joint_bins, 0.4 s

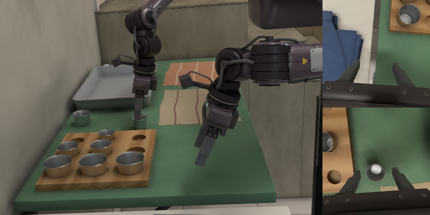R joints 71 39 -101 98 -62 -28 144, 468 -143 59, 22 1 -98, 1 -100 0, 73. L joints -47 -3 24 142 -56 -63 42, 279 263 113, 39 0 -92, 0 -100 0, 75. Torso joints 837. Base. Camera 272 1133 556, 9 -93 -36, -99 -7 -8

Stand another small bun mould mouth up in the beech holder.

120 125 125 118 140 125 119 170 128 128 128 128 128 128 128 174 128 128 128 128
